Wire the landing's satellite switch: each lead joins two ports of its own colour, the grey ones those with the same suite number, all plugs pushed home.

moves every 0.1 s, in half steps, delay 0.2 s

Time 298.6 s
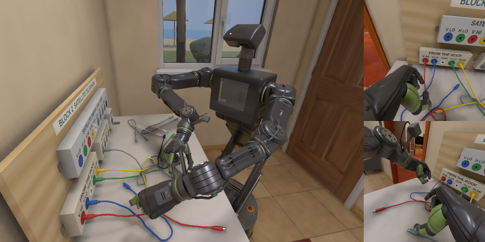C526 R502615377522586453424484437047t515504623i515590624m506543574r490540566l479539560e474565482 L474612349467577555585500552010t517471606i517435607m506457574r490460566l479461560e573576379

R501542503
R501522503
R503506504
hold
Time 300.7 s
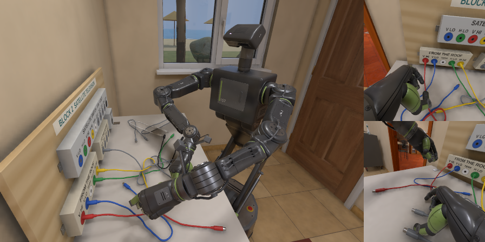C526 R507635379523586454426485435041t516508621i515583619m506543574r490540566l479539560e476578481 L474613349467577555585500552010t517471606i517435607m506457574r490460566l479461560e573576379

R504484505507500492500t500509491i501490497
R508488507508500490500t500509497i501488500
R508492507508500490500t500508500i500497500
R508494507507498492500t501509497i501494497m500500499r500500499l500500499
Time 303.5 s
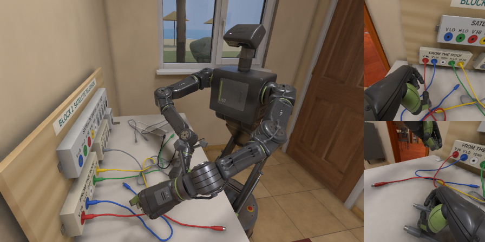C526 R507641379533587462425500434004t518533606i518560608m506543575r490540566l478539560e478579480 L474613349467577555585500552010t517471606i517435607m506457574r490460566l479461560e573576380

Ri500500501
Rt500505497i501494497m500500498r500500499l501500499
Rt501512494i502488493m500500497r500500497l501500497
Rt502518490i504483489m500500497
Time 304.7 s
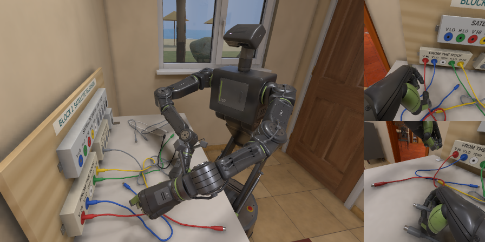C526 R507640379533587462424500435000t518536605i519557607m506544567r490540559l479540554e477579480 L474613349467577555585500552010t517471606i517435607m506457574r490460566l479461560e573576380

R467424532504544497500t501508496i502491495r500501498l500501498e488462509
R457428538502552496500i502491495m500501498r500501498e492466507
R453440540502554496500t501510495i502490494l500501499e491468509
R445454545502556496500t501512494i502488493r499502499e493480508
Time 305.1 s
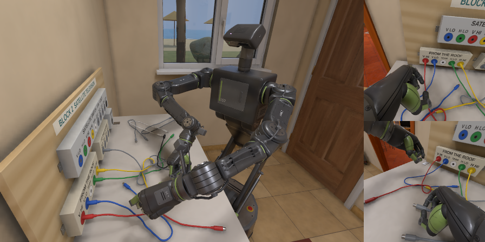C526 R500625384523586455409503459000t518535606i519557608m507544564r490541557l478541552e475570482 L474613349467577555585500552010t517471606i517435607m506457574r490460566l479461560e573576380

R440468551503556495500t501513493i502487492e491488513
R434478553500556496500t502515491i503485490
R430494557500556496500t502517490i500484489r500501500
R430494557500554496500
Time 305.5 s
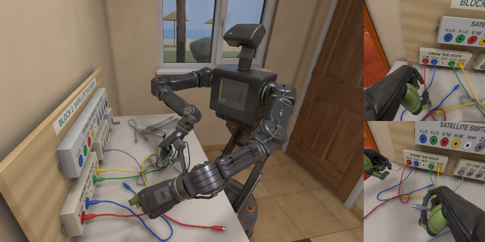C526 R487618394506586450400507500000t517535606i522556607m506545563r490542556l478542551e472566485 L474613349467577555585500552010t517471606i517435607m506457574r490460566l479461560e573576379

R430500557500554496500t502516491i503484490
R430500557500554496500t501512495i502488494m500501499r500501499l500501499
R430498557497556496500t501509496i501491495
R431498556497556496500t501511495i501489494
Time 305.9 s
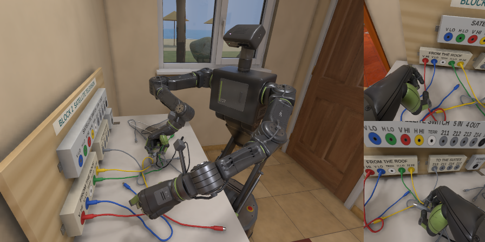C526 R470617407488586451409511541000t518535606i519557608m506545563r490543556l478542551e470567489 L474612349467577555585500552010t517471606i517435607m506457574r490460566l479461560e573576379

R428500556497556496500t502513493i501487492e493494512
R428500556496554498500t502515492i503486491r500500501l501499501e493486512
R430498557496554498500t502513493i503487492e493482512
R430498557497554496500t501509496i501491495e494480511
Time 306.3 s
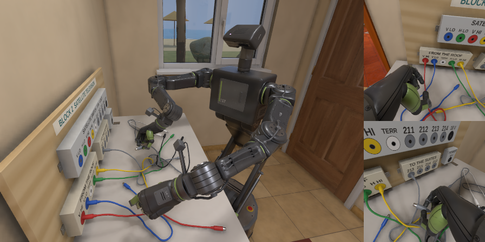C526 R453617419471585457435515574001t518535606i519557608m506546562r490544555l478542550e468566493 L474613349467577555585500552010t517471606i517435607m506457574r490460566l479461560e573576379

R429498555496554498500t501508496e497478505 Le494496503
R428504547496548500500t501510495i502490494e499490502
R430512537498538499500t501512494i503488493e502506496
R437522520498524499500t501514493i503486492
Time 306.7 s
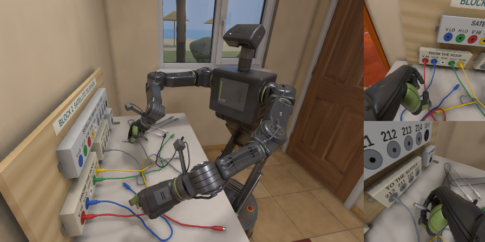C526 R437618431457585469469518593001t519535606i518557608m506546562r490543556l478542551e467562496 L474612349467577555585500552010t517471606i517435607m506457574r490460566l479461560e573576379

R445526504499512502500t501516491i503485490
R451528498t502517490i504484489
R460526494t502518489i504483488
R479514497
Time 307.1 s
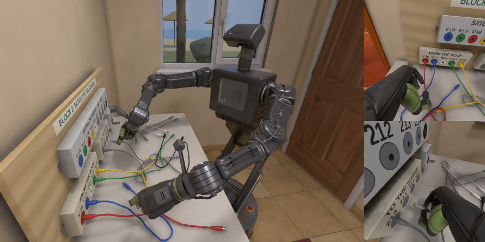C526 R423624433454585475481519596001t518535606i519556608m506546562r490543556l478542551e468566492 L474613349467577555585500552010t517471606i517435607m506457574r490460566l479461560e573576379

Rt502518490
Rt502516491i504484490
Rt501512494i503488493r500500499l500501499
Rt501508496i502491495
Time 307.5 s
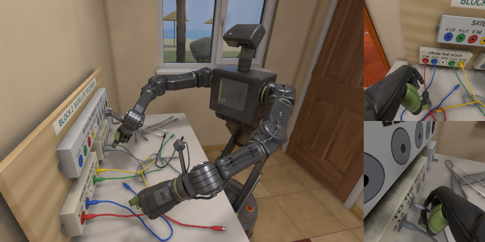C526 R420626433454585474481519596001t518535606i519556608m506546562r490543556l478542551e469567491 L474612349467577555585500552010t517471606i517435607m506457574r490460566l479461560e573576379

hold
R503496499
Rl500499501
R504498500
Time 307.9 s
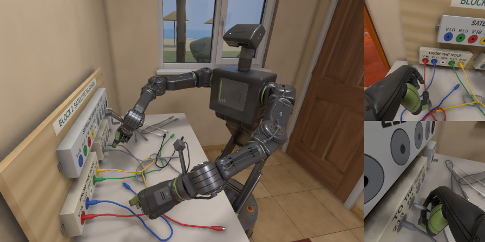C526 R421626433454585474481519596001t519535606i519556608m506546562r490543555l478543550e469567491 L474613349467577555585500552010t517471606i517435607m506457574r490460566l479461560e573576379

hold
hold
R501498503
R499496506499500497500
R494496511499498497500
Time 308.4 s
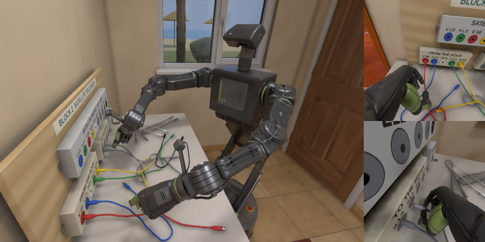C526 R421626432454585474481519596001t519535606i519556608m506546562r490543555l478542551e469567491 L474613349467577555585500552010t517471606i517435607m506457574r490460566l479461560e573576379

R492496510501498498500
R493498505
R495496502
R495496502
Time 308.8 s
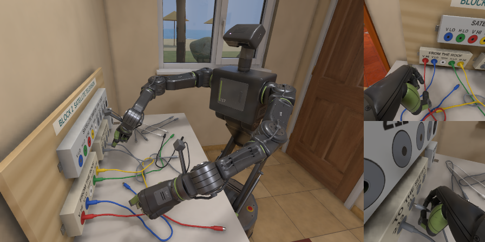C526 R419626434456586474480519596001t519535606i519556608m506546562r490543555l478542551e469567492 L474612349467577555585500552010t517471606i517435607m506457574r490460566l479461560e573576379

R495494502
R493492501t500509496i501490494m500499501
R493492501t501511495i502489493
Rt502513494i503487492
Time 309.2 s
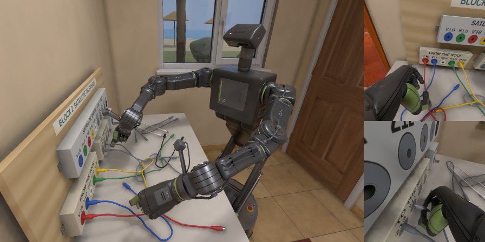C526 R418626434456586474480518596001t518535606i519556608m506546562r490543555l478542551e469567491 L474612349467577555585500552010t517471606i517435607m506457574r490460566l479461560e573576379

Rt502515492i503485490
Rt503516491i502483488
Rt504518490i504482487
R500496500500502500500t505526483i506476480r500500501l501500500
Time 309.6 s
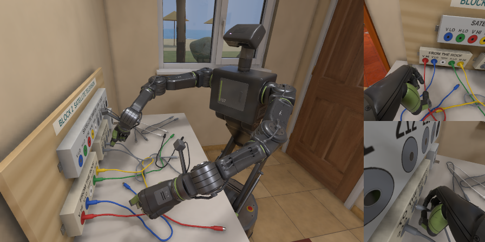C526 R418625433456586474480519596001t516535606i519557608m506545563r490543555l478542551e469567491 L474613349467577555585500552010t517471606i517435607m506457574r490460566l479461560e573576379

R498494499499506502500t506530478i507473475
R495494497498508504500t507530477i508472474
R490494497i508471473
R486494497499502502500t507529477
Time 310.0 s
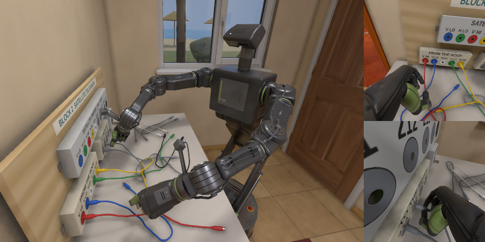C526 R418625433455586475483519597000t516536606i518557608m506545563r490543556l478542551e470567489 L474612349467577555585500552010t517471606i517435607m506457574r490460566l479461560e573576379

R481494497
R481492497
R483492498t506527479i508469472
hold
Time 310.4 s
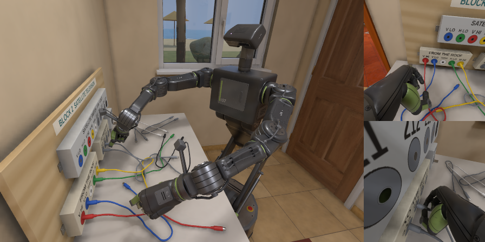C526 R416625432454586476484519597000t517539605i518560608m506545563r490543556l478542551e471567486 L474612349467577555585500552010t517471606i517435607m506457574r490460566l479461560e573576380

Rt506526478i508468474
hold
hold
R495496502t504514491i504480490
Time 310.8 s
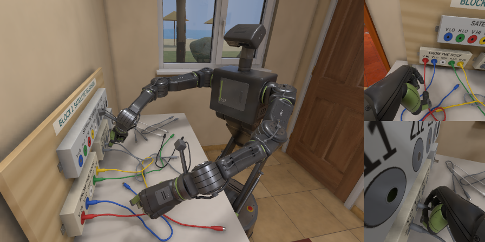C526 R416625431454586476484519597000t515540604i518561608m506545563r490543556l478542551e472568486 L475612349467577555585500552010t517471606i517435607m506457574r490460566l479461560e572576380

R502496501500500500500t501500500i500499500
R504498500t500498500i500502500
R504496500t500496500i500504500
R514480503t500491502i499505500m500499503r500499502l500499501
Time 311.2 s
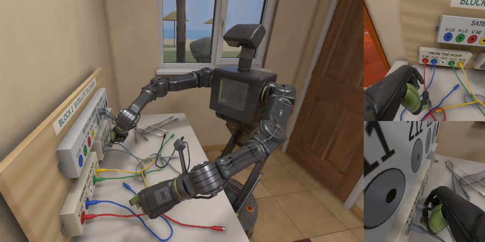C526 R416625432454585476485519597000t516539605i518562608m506545563r490543556l478542551e472567486 L474612349467577555585500552010t517471606i517435607m506457574r490460566l479461560e572576380

R528460506t501490502i499504499m500500506r500498505l501497503
R548454513t501494501m500500506r500499504l500498505
R565460519500498500500t501498500i500498499m500500506r500497504
R571468528502486501500t501500500m500499505r500498504l500500502
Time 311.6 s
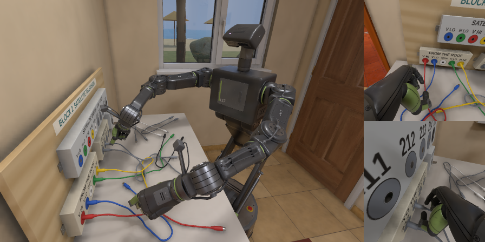C526 R422618432454585476484519597011t516530606i517567608m506544568r490542560l479539554e469563490 L474613349467577555585500552010t517471606i517435607m506457574r490460566l479461560e573576379

R566476538503470499500m500499504l501500502e476466560
R550488546504458500500m500500503e478462570
R537498550504450500500r500500502l500500502e479478580
R526504548504448500500l500500502
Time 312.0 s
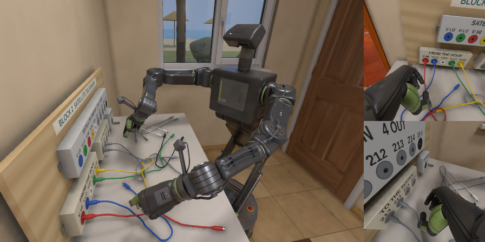C526 R436613439458585468465517592009t517529606i518565607m507543573r490540564l479539557e464556504 L474613349467577555585500552010t517471606i517435607m506457574r490460566l479461560e573576379

R520506547504448500500
R518504546504446502500r500501501l500500502
R519506545504446502500
R519506545504448502500
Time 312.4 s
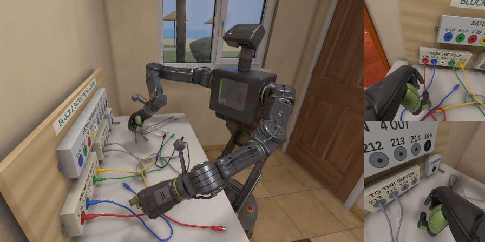C526 R441614449473586457431513571009t517530606i518565607m507544574r490540565l479539559e461555524 L474612349467577555585500552010t517471606i517435607m506457574r490460566l479461560e573576379

R520504543503448504500
R520506543503446504500
R518506542500448504500
R516508538500454504500 L504498502
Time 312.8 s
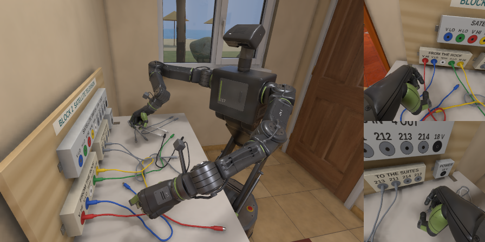C526 R445616458489587451408510538009t517530606i518565607m507544574r490540566l478539560e463556546 L474612349467577555585500552010t517471606i517435607m506457574r490460566l479461560e573576379

R515508531501460503500
R511506522501470503500
R508502514499478502500
R508504511499484502500
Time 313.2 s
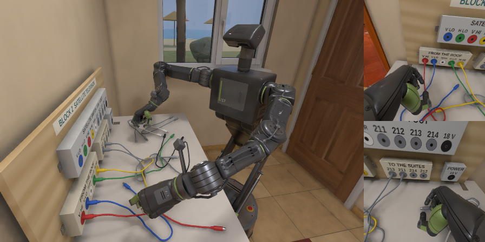C526 R449618465502587450401507508009t517530606i518565607m507544574r490540566l478539560e469560562 L474612350467577555585500552010t517471606i517435607m506457574r490460566l479461560e573576380

R505506512499484502500
R507512515499476502500
R510518519499466502500
R510526524501456503500
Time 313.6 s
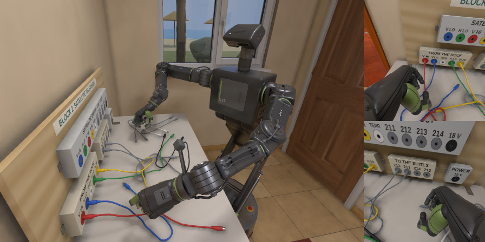C526 R450620468508586450400505493009t517530606i518565607m507544574r490540566l478539560e472562569 L474613349467577555585500552010t517471606i517435607m506457574r490460566l479461560e573576380

R512530525498450504500
R513532523497450505500
R510530519497452505500
R507526515498460504500
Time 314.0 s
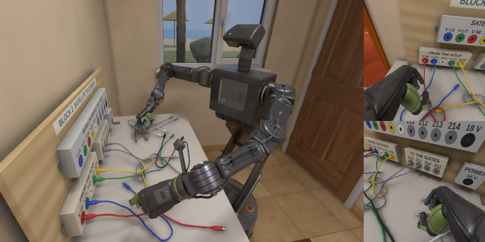C526 R452627473523587456409502458009t517530606i518565607m507544574r490540566l478539560e479564578 L474612350467577555585500552010t517471606i517435607m506457574r490460566l479461560e573576380

R505518512496470503500
R505508507499484502500
hold
R503498499
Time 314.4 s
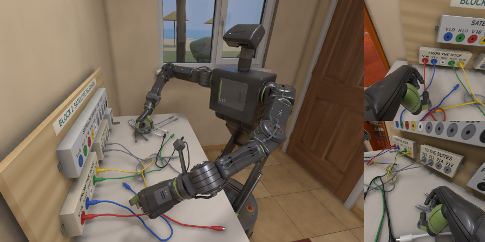C526 R453632476531586460421500439009t517530606i518565607m507544574r490540566l478539560e480565579 L474613350467577555585500552010t517471606i517435607m506457574r490460566l479461560e572576380

hold
R501500498
R494508494
R488518489
R489522487
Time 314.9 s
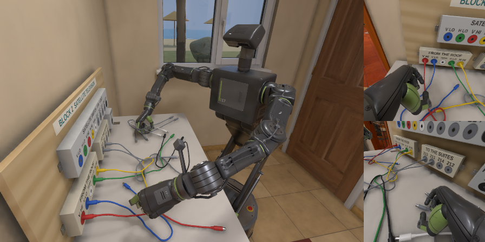C526 R453633476531587461421500439009t517530606i518565607m507544574r490540566l478539560e479565578 L474612349467577555585500552010t517471606i517435607m506457574r490460566l479461560e573576380

R490522490499502502500
R494520494
R499520497
R501518498500500500500
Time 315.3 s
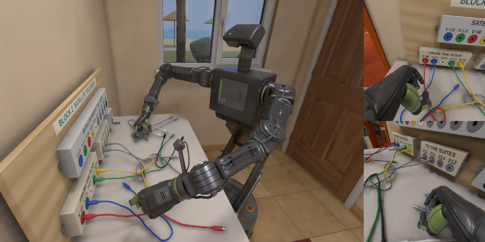C526 R450638474530587460420500439009t517530606i518565607m507544574r490540566l478539560e476565574 L474613349467577555585500552010t517471606i517435607m506457574r490460566l479461560e573576380

R503516499
R504510500
R504504502
Ri500500501
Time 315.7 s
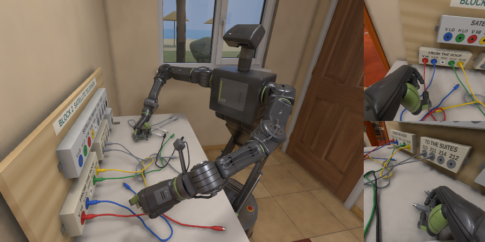C526 R450642473530586460421500439009t518530606i518565607m507544574r490540566l478539560e475566572 L474612350467577555585500552010t517471606i517435607m506457574r490460566l479461560e573576380

Rt500504501i501496501
hold
Ri500496500
Ri500495500
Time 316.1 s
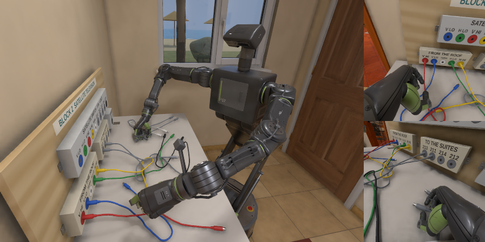C526 R450642473530586460420499439007t518531606i518563608m507544574r490540566l478539560e475566572 L474613350467577555585500552010t517471606i517435607m506457574r490460566l479461560e572576380

Rt499502500
Ri500496501
Rt499501499i500497499
Rt500509495i502491495m500500497r500500498l501500498
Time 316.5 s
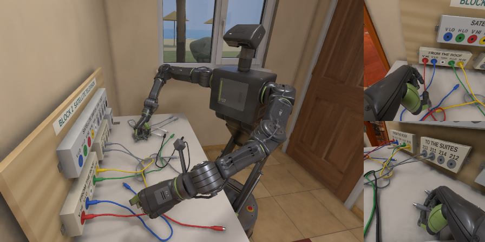C526 R450642473530586460420500439003t518534606i518559608m507544574r490540566l478539560e474566572 L474612350467577555585500552010t517471606i517435607m506457574r490460566l479461560e572576380

Rt501516491i503485491r500500497
Rt501518490i503484490m500500497l501500497
Rm500500497r500500497l501500497
Rm500500497r500500497
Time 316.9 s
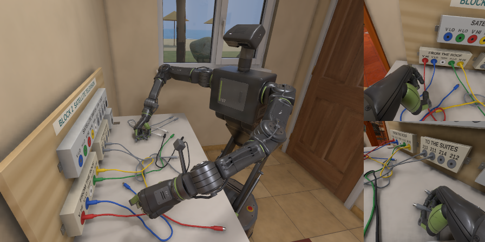C526 R450642473530586460420500439000t518535605i519557606m507544572r491540564l479539558e474566572 L474612350467577555585500552010t517471606i517435607m506457574r490460566l479461560e572576380

Rm500500497l500500498
Rm500500497r499500497l500500498
hold
Rm500500497r500500497l500501498
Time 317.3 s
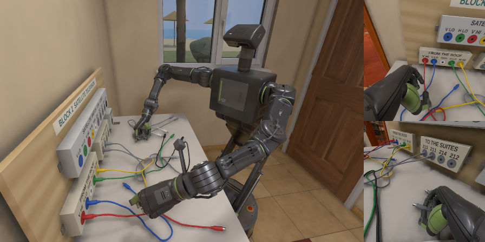C526 R450642473530586460420500439000t518536605i520557607m507544567r490540560l479539555e474566572 L474612349467577555585500552010t517471606i517435607m506457574r490460566l479461560e572576380

hold
R500482500500504500500m500500497r500501498l500501498
R500456500501510498500
R502442496501524498500t502514492i502486492m500501498l500501498
R503448495504540497500t502509495i501490495r500501498
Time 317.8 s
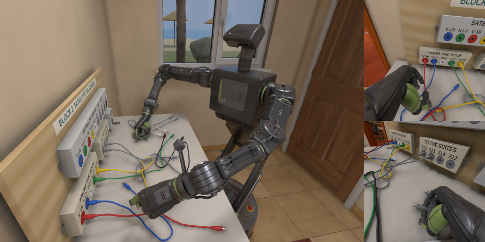C526 R449638473529586459418501442000t517536605i520557607m507544564r490541557l479540552e476565574 L474613350467577555585500552010t517471606i517435607m506457574r490460566l479461560e572576380

R499452493504550497500t502508496i501492496m500501499
R496454491502556496500t502510495i502490495r500501499l500501499
R495458488500556496500t502512494i502489494r499502500l500501500
R494462485501556494500t502514493i502487493
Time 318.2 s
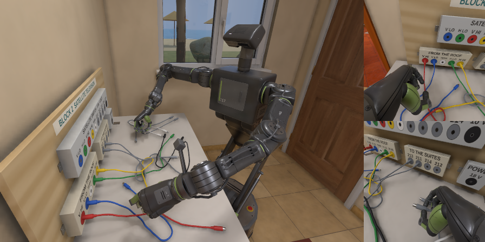C526 R448627472516587453403504475001t518535606i519557607m507545562r490542556l478541551e476565574 L474612349467577555585500552010t517471606i517435607m506457574r490460566l479461560e573576380

R493468485501556494500t502516491i501486491
R492472482500556496500t503517489i501485490
R489478478500556496500
R487482474500556496500t503517490
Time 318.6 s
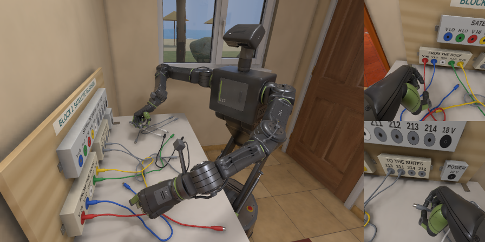C526 R446620468498586449402508517000t517535606i519557607m507545562r490543556l478542551e469564564 L474613350467577555585500552010t517471606i517435607m506457574r490460566l479461560e572576380

R484488471500556496500
R483492468498556495500t502515492i503486492e473490408
R480494466497556496500t502513493i503488493e478492406
R478496465496554498500t501508496i501492496r500500499l500500499e486498408
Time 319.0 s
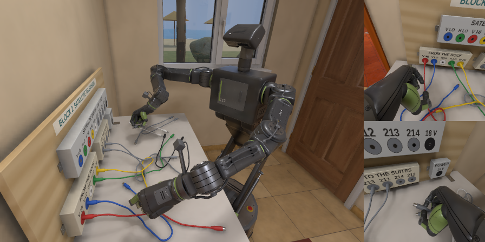C526 R441618462481586453418513556000t518535605i519557607m507545562r490543556l478542551e462562544 L474613349467577555585500552010t517471606i517435607m506457574r490460566l479461560e573576380

R479500463496554498500t501507497i501493497
R478500465496556498500
R472502464496554498500l501500500
R466508463496550498500
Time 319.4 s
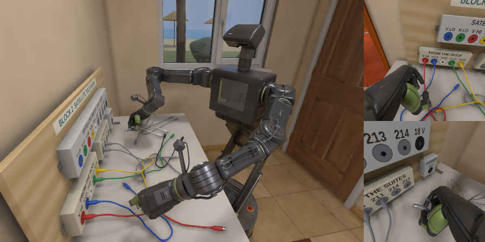C526 R435618454464585462449516584001t517535606i519557607m507545562r490543555l478542550e460563524 L474613349467577555585500552010t517471606i517435607m506457574r490460566l479461560e573576379

R458516468496540500500
R452526476497526501500t502509495i502492495l500500501
R451528485497512501500t502511494i502491495
R456528492t502513493i502489494
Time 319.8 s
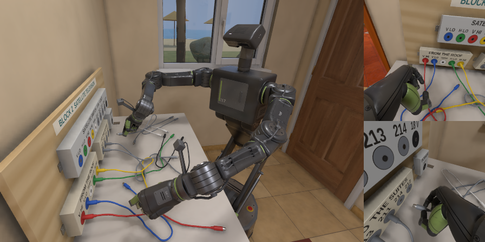C526 R425622447456585472477519595001t517535606i519557607m507545562r490543555l478542550e462566509 L474613349467577555585500552010t517471606i517435607m506457574r490460566l479461560e573576379

R470518497t502514492i502488493
R488506500t503516491i503486492
Rt502515492
Rt501511495i502490495l501500499
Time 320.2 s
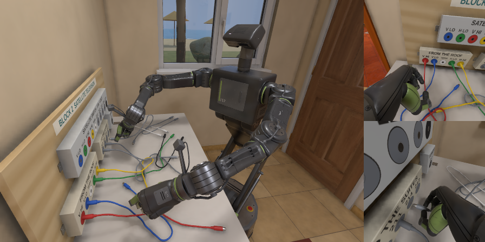C526 R418627446455585472478519596001t517535606i519557607m507545562r490543555l478542551e463569506 L474613349467577555585500552010t517471606i517435607m506457574r490460566l479461560e573576379

Rt501508496i502492496
R499496502501504498500l501500500
R496494500499510497500
R494494499499512497500
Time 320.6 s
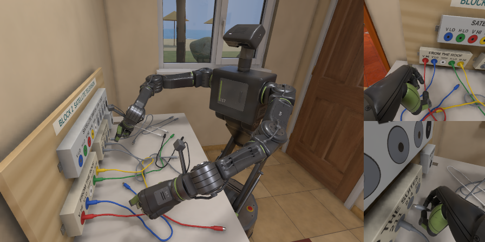C526 R418627446455585473479519596001t517535606i520557608m507545562r490543555l478542550e463569506 L474613349467577555585500552010t517471606i517435607m506457574r490460566l479461560e573576379

R494496499
R493498501500502500500
R493496501
R493494501t502510495i500491495
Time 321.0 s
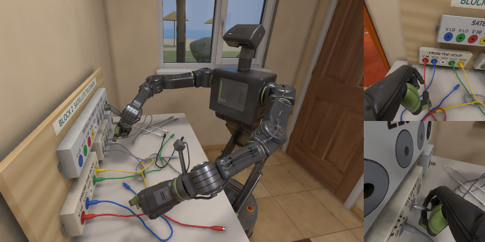C526 R416626446455586475485520597001t517535606i520557607m507545562r490543555l478542550e464569503 L474613349467577555585500552010t517471606i517435607m506457574r490460566l479461560e573576379

R492492498t503512494i501489494
R492492498t503513493i502488493
Rt504515492i503486492
Rt504517491i502484491
